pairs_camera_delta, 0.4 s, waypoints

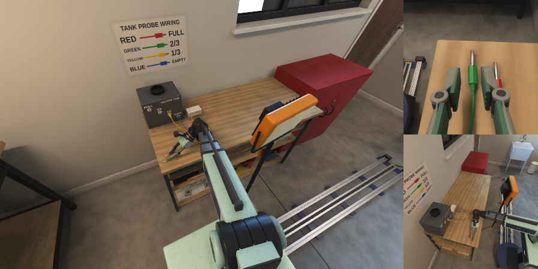R -168 111 939, -70 69 18, -49 -65 58, 24. Base. Camera 1623, 0 -67 -74

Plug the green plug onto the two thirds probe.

position x=-12 y=+27 z=+20 rotation rx=+0.1 ry=+0.3 rz=+0.4 | base forward=+0 left=+0 turn_left=+0.0
